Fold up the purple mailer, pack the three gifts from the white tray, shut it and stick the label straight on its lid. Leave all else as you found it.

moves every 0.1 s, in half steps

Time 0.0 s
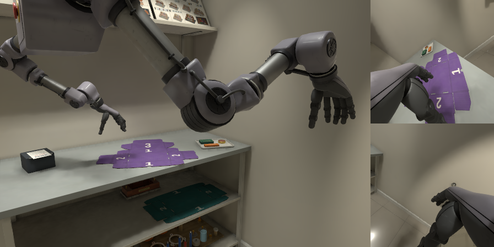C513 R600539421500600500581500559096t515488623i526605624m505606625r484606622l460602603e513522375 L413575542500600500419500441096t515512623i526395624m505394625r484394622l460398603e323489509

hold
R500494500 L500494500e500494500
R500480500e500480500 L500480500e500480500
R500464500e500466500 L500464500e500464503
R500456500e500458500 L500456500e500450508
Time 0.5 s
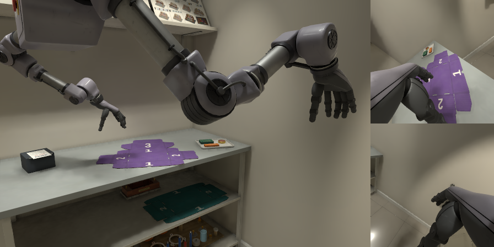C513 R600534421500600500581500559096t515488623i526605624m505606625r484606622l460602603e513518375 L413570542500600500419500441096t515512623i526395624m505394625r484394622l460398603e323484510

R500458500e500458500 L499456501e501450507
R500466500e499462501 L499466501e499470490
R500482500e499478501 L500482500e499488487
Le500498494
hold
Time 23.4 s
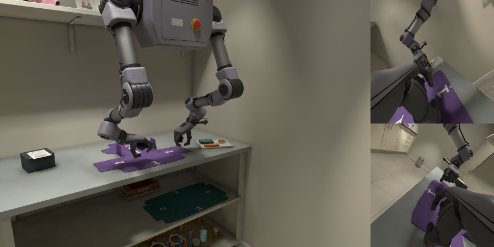C513 R497608574490599492420487441016t516525609i523568610m505544574r489540566l473538560e554524533 L451607540530593522425538445016t515475609i523432609m505456574r489460566l473463560e459525468

R499574499 L508572509
R494558494 L504554504
R489542491 L501536501
R483522488 L499516499
R482508487
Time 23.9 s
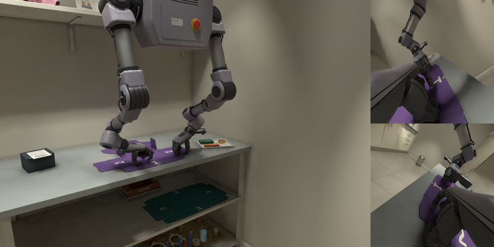C513 R495619572490599493420488441017t516524608i523568610m505544574r489540566l473538560e546526536 L451616541529593522425536445013t516473608i523432609m505456574r489460566l473463560e456527474

R487502490 Lt499503500
R490500493t499502500
R493492493t499503500 Lt500503501
R493482493t499504499
R492474494t499506498 Lt500504501
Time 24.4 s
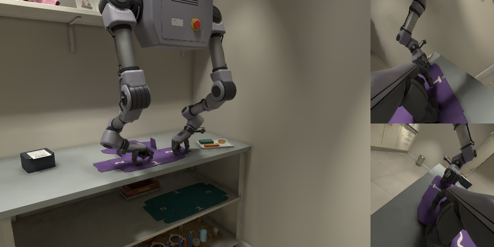C513 R494617571490599493420488441020t515521610i523568610m505544574r489540566l473538560e546526534 L452616541528593522425535445014t516474608i523432609m505456574r489460566l473463560e456527474

R490470493
R486468491t500508497 Lt499504501
R483468488
R479468484t501509497 Lt499504502
R475472483
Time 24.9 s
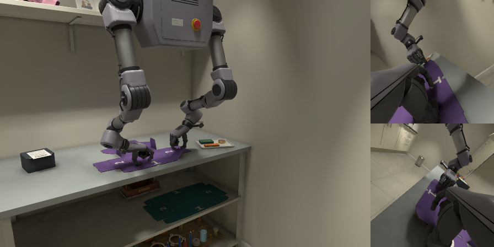C513 R491608570490599493420488441018t515523608i523568610m505544574r489540566l473538560e546524529 L452616541528593522425535445016t515475608i523432609m505456574r489460566l473463560e456527474

R472476480t501509498 L500510497
R468480476
R465492473494500508500t501507499
R462504470487500515500t501504500
R462512467483500522500t500500503
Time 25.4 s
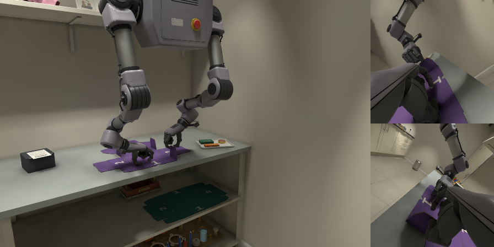C513 R482606563483598487421479442009t516531605i523568610m505544574r489540566l473538560e540524525 L452616541528594522425535444015t515474609i523432609m505456574r489460566l473463560e457527474

R459508470483500525500t500498503
R464516474486500520500t499496503 Lt500505501
R466528477489500514500t499496503
R476540481t499496502
R487542490t500496502
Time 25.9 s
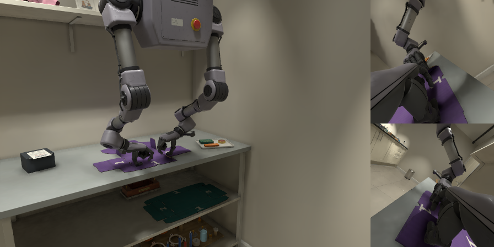C513 R473613556470593478425463445014t515527609i523568610m505544574r489540566l473538560e536526530 L452616541528594522425535444015t516474608i523432609m505456574r489460566l473463560e457527474

R493532493 Lt499505501
R497520497 L500504497501502496500t499506501
R499510499t500498500 L497482494
Rt500497501 L485460487500500500500
R499506496499500501500t499495502 L457466467493500507500t500499500
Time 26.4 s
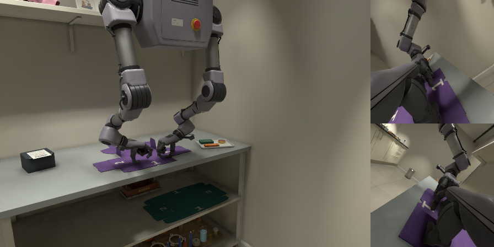C513 R473616556470593478425463445014t516526608i523568610m505544574r489540566l473538560e534527532 L450611539527594521424534444020t515480609i523432609m505456574r489460566l473463560e457526471

L433486448487500515500t501496499
L416500440486500520500
Rt499495502 L420506441486500520500
L433518451488500517500t500499500
L451532464490500513500
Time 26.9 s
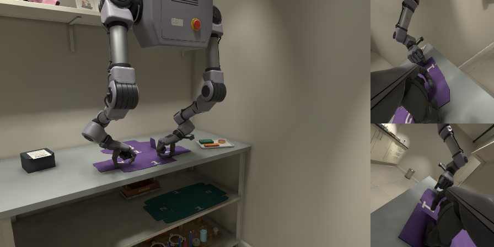C513 R472616556470593478425463445015t516525607i523568610m505544574r489540566l473538560e534527532 L429614524512599509420515441016t515476608i523432609m505456574r489460566l473463560e449525461

L479536484
Rt499495503 L501532501
L517520512
L520506514
L515502510
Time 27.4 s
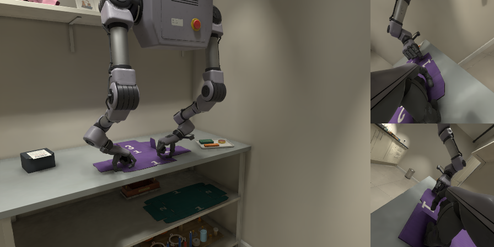C513 R472616556470593478425463445016t516525608i523568610m505544574r489540566l473538560e534527532 L430619525510599507420512441017t515477608i523432609m505456574r489460566l473463560e448526464

L508500503
L507492501500500500500t500498500
L507482501
L506474503t501497499
L507472504t501496499
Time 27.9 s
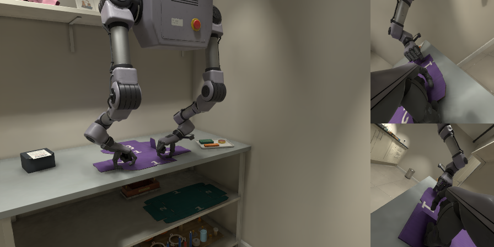C513 R472616556470593478425463445016t516525608i523568610m505544574r489540566l473538560e534527532 L431615526509599507420512441018t515478609i523432609m505456574r489460566l473463560e450525463

Rt499495502 L511470506
L515468510t501495498
L520468514
Rt499496502 L522470514t501494498
Rt499496501 L525474517
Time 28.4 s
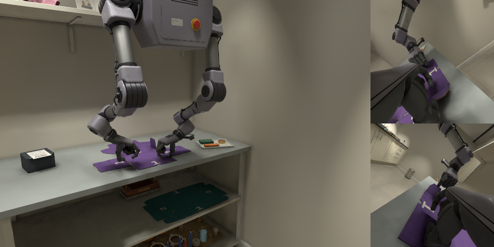C513 R472616556470593478425463445016t516525607i523568610m505544574r489540566l473538560e534527532 L435607528509599507420512441016t515476608i523432609m505456574r489460566l473463560e456524462

Rt499497501 L529480519501500499500t501495499
L535492524506500492500
L539504526512500483500
Rt500497501 L545512529516500476500
L548518529517500475500t499502505
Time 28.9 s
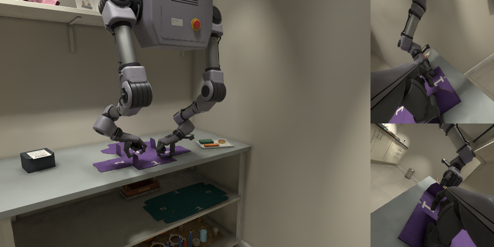C513 R472616556470593478425463445016t516525607i523568610m505544574r489540566l473538560e534527532 L444606535521597515422526443011t516470605i523432609m505456574r489460566l473463560e459524466

L544526527516500479500t499505505
L534530526513500485500t499504504
L522538517t499504503
Rt499496501 L514542509
L508534506t500502500
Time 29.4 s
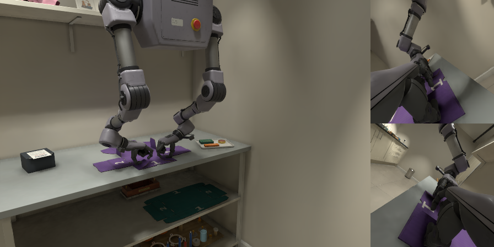C513 R472616556470593478425463445016t515524607i523568610m505544574r489540566l473538560e534527532 L452615541530593522425537445016t515475610i523432609m505456574r489460566l473463560e456527473

L504520501t500502500
Rt500495501 L501510501t500502500
hold
hold
Lt499504502
Rt499495501
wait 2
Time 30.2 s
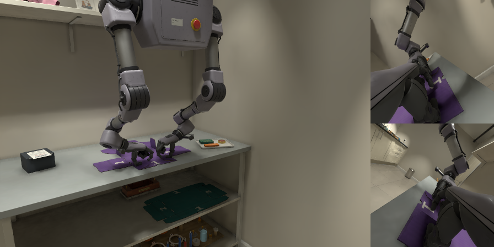C513 R472616556471593479425464445018t515523607i523568610m505544574r489540566l473538560e534527531 L451616541529593522425536445015t516474607i523432609m505456574r489460566l473463560e456527474

Rt499494501 Lt498505503
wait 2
Rt500494501
R506504503 L503502500t498506503
R508484506 L500484497
R513464507 L493462493
R515456510501500499500 L486454489499500501500
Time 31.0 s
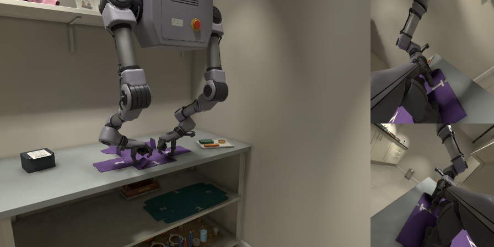C513 R474611557471593478425463445024t515517608i523568610m505544574r489540566l473538560e536526530 L451611540529593522425536445020t514480611i523432609m505456574r489460566l473463560e457526471

R517460512504500496500 L482460487496500504500
R511476509t500506501 L489476491t501498499
Rt500508501 Lt501496498
hold
Lt501497498
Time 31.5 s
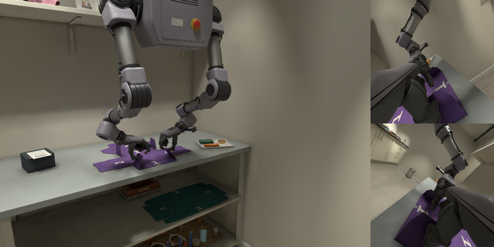C513 R476606558472594480424466444017t515523609i523568610m505544574r489540566l473538560e539525527 L449606538528594520424534445017t515477609i523432609m505456574r489460566l473463560e459525468

Lt501498499
R506496503500500497500 L494498497499500501500t501498499
R518488513504500493500 L482488487496500507500
R527474522507500490500 L475472483493500510500
R525452523507500490500 L479450490493500510500t500501500
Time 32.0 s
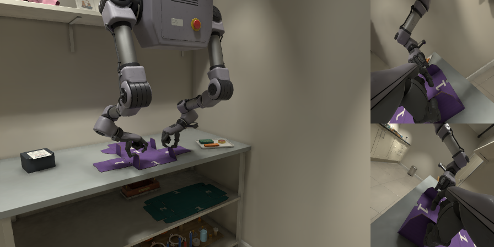C513 R480602562477596483423472443016t515524609i523568610m505544574r489540566l473538560e541524526 L445602535523596516423528443015t516474608i523432609m505456574r489460566l473463560e459524465

R524450536506500492500 L483440514496500507500t500501501
R530478565506500492500 L481446552
R537504592506500494500 L478456586
R541514605506500494500 L475462600
R543516601506500492500 L479470582
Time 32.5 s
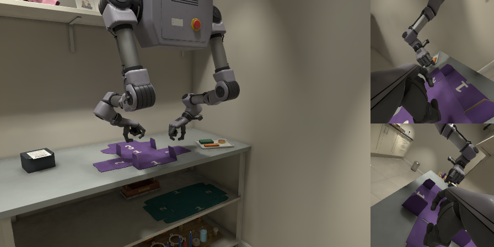C513 R490599582484598488421480442016t515524609i523568610m505544574r489540566l473538560e551526538 L439589553521597516422526443016t516475609i523432609m505456574r489460566l473463560e461526476

R540516598506500492500 L488484542
R540516598504500493500 L497496511
R543516598504500493500
R534514584506500494500
R518508547
